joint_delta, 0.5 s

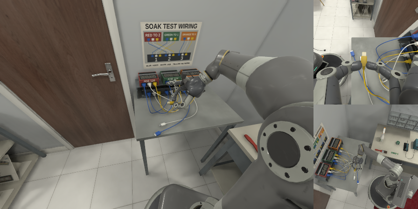R joints -54 3 -51 100 9 107 -59, 470 235 194, -17 62 -76, 93 35 8, 9, tips 0 -22 158, 30 126 156, 0 10 161, -30 125 156. Torso joints 501. Base. Head 17 41. Camera 37 206 559, 71 20 -67, 28 -96 1

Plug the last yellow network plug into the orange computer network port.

R492511403510571406619491t500519489i500500500m500470477r500501500 B500500500
